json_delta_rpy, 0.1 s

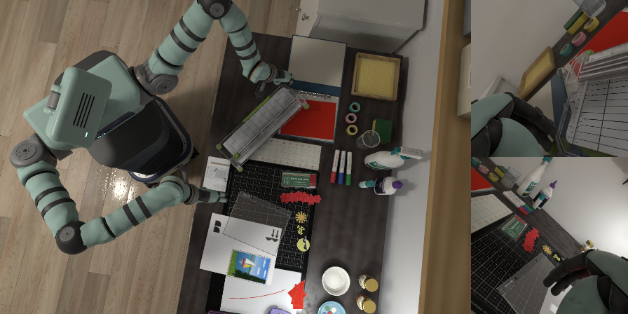R 532 162 153, 5 13 -99, 76 64 12, 49, tips 12 9 104, 18 70 105, 3 70 105. L 324 637 50, 3 18 -98, -48 -86 -17, 14, tips 13 -25 104, 18 -52 105, 4 -50 105. Camera 594 212 1238, -12 8 -99, 58 82 0

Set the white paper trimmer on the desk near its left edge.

{"right": {"position": {"x": 0.0, "y": 0.1, "z": 0.0}}, "left": {"position": {"x": -2.5, "y": 1.4, "z": 0.7}, "rotation": {"roll": 0.1, "pitch": 0.2, "yaw": 0.3}, "grip": 0.00}}
